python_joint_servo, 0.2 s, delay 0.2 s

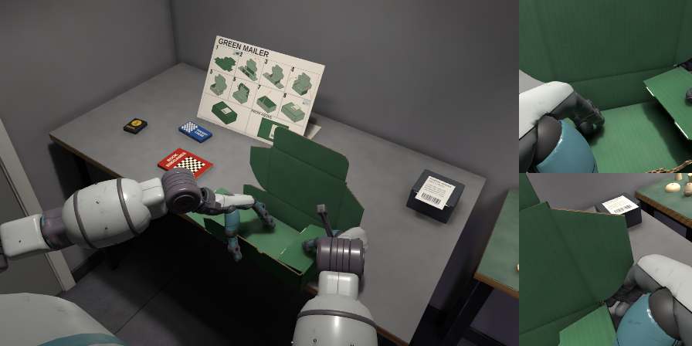R joints 24 22 -22 101 20 -62 78, 715 -113 76, 23 65 -73, 83 -52 -20, 85, tips 22 6 153, 29 113 154, 6 110 154. L joints 27 30 -35 101 33 -53 45, 648 63 31, -2 -47 -88, -100 3 1, 119, tips 23 9 152, 30 -130 154, 6 -130 154. Torso joints 562. Base. Camera 51 -365 900, 62 43 -66, 58 -82 2
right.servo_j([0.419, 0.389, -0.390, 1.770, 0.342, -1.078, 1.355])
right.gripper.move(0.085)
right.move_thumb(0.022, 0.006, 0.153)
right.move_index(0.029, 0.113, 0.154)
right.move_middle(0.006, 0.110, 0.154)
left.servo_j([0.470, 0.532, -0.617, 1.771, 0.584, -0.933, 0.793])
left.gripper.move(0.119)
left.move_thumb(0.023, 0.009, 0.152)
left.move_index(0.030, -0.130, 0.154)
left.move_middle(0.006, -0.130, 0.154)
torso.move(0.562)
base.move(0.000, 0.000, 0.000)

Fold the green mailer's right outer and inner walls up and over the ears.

right.servo_j([0.522, 0.272, -0.478, 1.765, 0.010, -1.553, 1.506])
right.gripper.move(0.073)
right.move_thumb(0.021, 0.015, 0.153)
right.move_index(0.029, 0.113, 0.155)
right.move_middle(0.006, 0.102, 0.154)
left.servo_j([0.482, 0.528, -0.623, 1.752, 0.609, -0.952, 0.788])
left.gripper.move(0.117)
left.move_thumb(0.024, 0.009, 0.152)
left.move_index(0.030, -0.129, 0.153)
left.move_middle(0.004, -0.128, 0.155)
base.move(0.000, 0.000, -0.001)
